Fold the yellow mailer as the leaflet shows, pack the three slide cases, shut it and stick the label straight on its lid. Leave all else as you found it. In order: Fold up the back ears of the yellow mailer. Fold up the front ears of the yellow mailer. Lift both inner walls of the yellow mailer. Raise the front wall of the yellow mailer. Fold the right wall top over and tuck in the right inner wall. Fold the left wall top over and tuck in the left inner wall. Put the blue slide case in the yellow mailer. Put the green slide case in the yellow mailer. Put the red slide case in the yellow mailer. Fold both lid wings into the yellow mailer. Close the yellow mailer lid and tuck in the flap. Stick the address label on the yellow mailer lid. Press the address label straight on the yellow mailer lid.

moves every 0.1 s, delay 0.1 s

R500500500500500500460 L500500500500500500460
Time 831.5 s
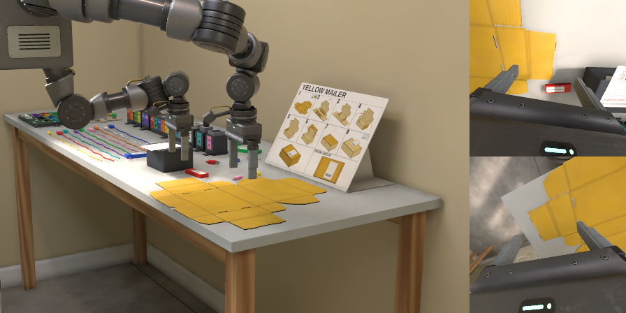C513 R507618695500600500462500593110e493525642 L460630791500600500462500593110e386594777

R502499502500492500460 L507505502503500492460
R506498504500478500460 L517513504509500479460
R509496506500467500460 L525518506513503469460
R510495508500462500460 L528516505514509465460
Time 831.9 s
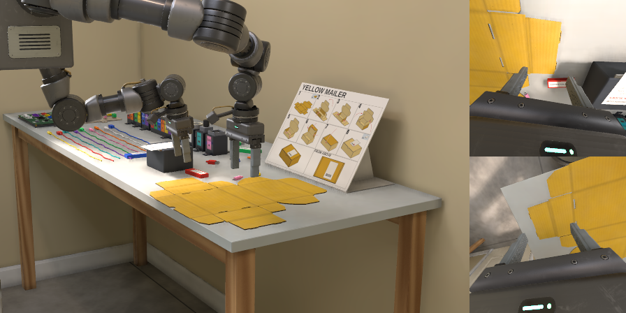C513 R509618696500600500440500580071e493523644 L467634792524596511463499593063e377596786

R512494509500460500460 L528513503513518467460e468494570
R513495510500456500460 L524506501513531476460e481490553
R514495510500452500460 L521498499515542486466e494490536
R515496508500451499472e503485518 L517491496516549496500e509488528
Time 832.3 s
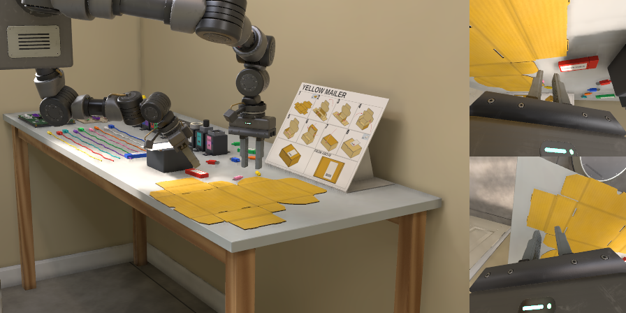C513 R514615700499600500405499531014e495519650 L476637793559580510500488599005e369593808

R515496508500450499500e503485519 L513489496516551502500e524483527
R515496509500450500500e502487519 L509487497516551506500e538474531
R514498510500450500500e501490520 L507488498516550508500e548468531
R515499510500450500500e500489521 L506487499517550509500
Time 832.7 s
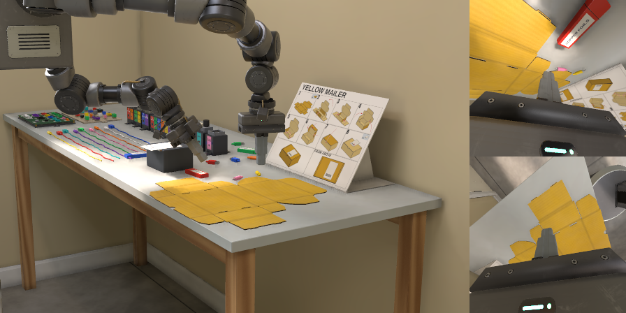C513 R520614704500600500408500461000e495513658 L481632791554584488564469571000e383584820

R514501509500451500500 L505487499517550509500
R515502509500450500500 L505486499517551509500
R514504509500450500500e498502520 L504486499516550509500e559445513
R515505510501449499500e497508518 L505485500517550509500e562432512
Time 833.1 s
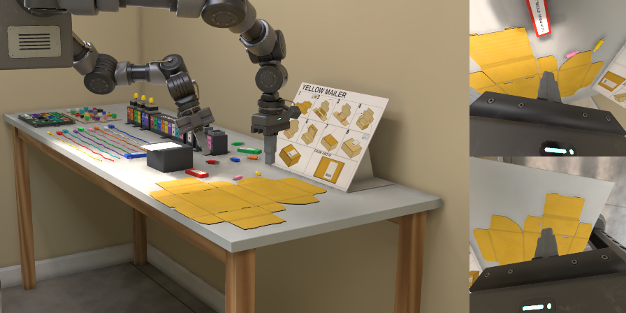C513 R526615708500600500455499411000e495511667 L483627790531593479595469504000e405567826

R514507509500450500500e497510518 L505486504518549509500e559427504
R514508509500451500500e496511520 L505486505517549509500e556429490
R513507509500452500500e495512521 L505486505516547509500e550435478
R512506508500457499500e494513519 L505486506515542507500e542446472
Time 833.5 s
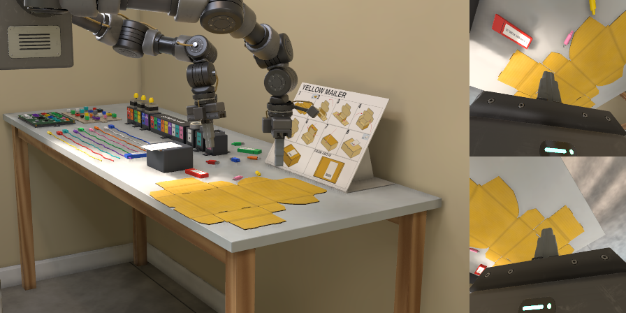C513 R532618712500600500522500403000e493516675 L485622792507599489576487437000e427539824

R509505506500465499500e495511516 L504489505513535506500e529464471
R505502503500480500500 L502494503508520504500
R501501502
R500500501
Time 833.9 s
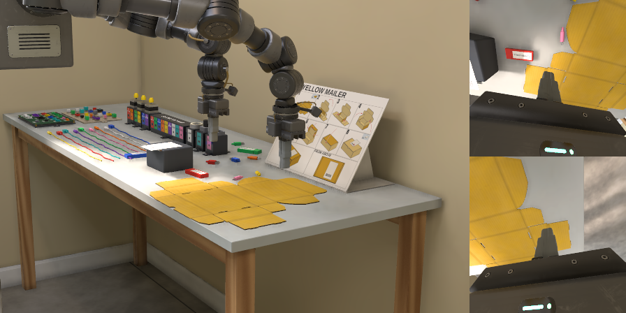C513 R535619713500600500553500415000e491519680 L486619793500600500552500415000e435529816

L499500500
hold
R500502499e501501498 L500502499e500502501
R500508499e501507498 L500508499e500508501
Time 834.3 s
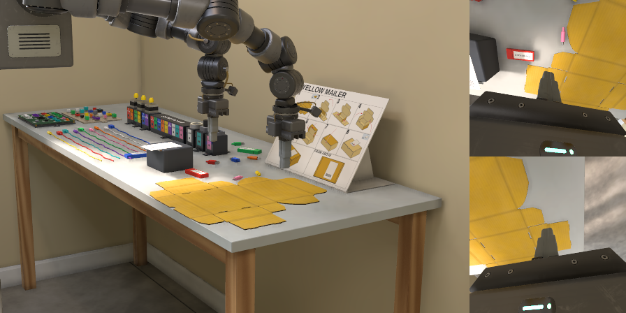C513 R535620713500600500552500415000e492519680 L486619793500600500553500415000e435529816

R500516500e501516498 L500516500e499516500
R500523501e500523499 L500523501e499523500
R500529501e499529501 L500529501e499528499
R500531500e499530501 L500531500e499528499
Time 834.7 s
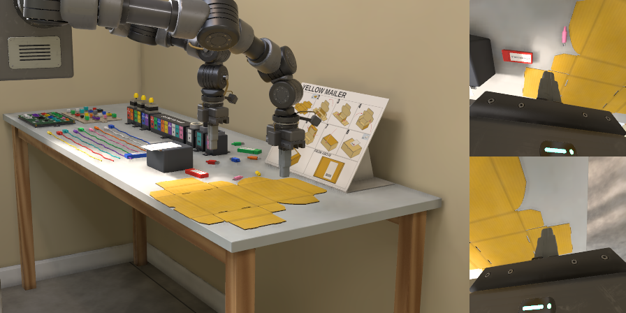C513 R535628713500600500552500415000e491528680 L486628793500600500553500415000e435538816

R500528500e499527500 L500528499e500526499
R500524500e500524499 L499525499e500525500
R500523500e500523499 L500523500e500524501
R500522500e501522498 L500522500e499524501
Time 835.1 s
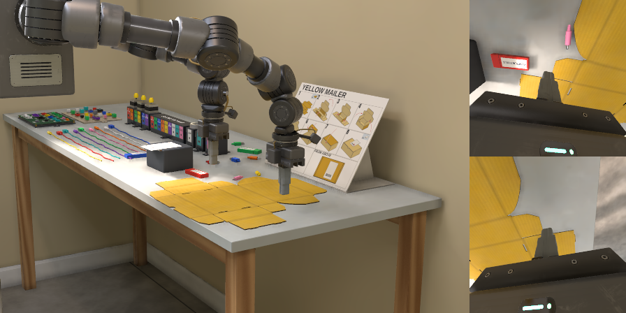C513 R535640713500600500552500415000e491539681 L486639793500600500553500415000e435549815

R500517500e502519497 L500517500e500521503
R500509501 L500510500
R500503500 L500503500
hold
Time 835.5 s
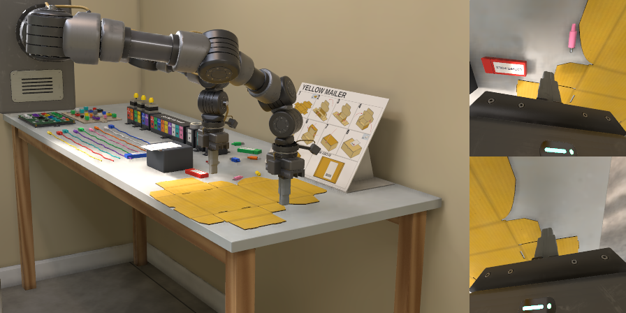C513 R535644714500600500552500415000e492544680 L486644793500600500553500415000e435554816

hold
hold
hold
R500511501 L501511499
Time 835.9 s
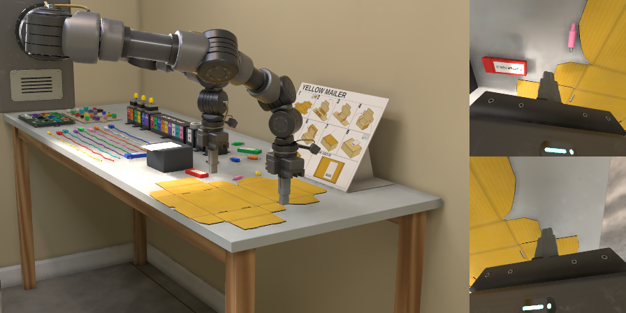C513 R535644713500600500552500415000e492544680 L486644793500600500553500415000e435554816

R499520502501500499500e496520504 L501520499500501499500
R498520502 L500520498
R499513502 L502512498
R498506504 L502506495
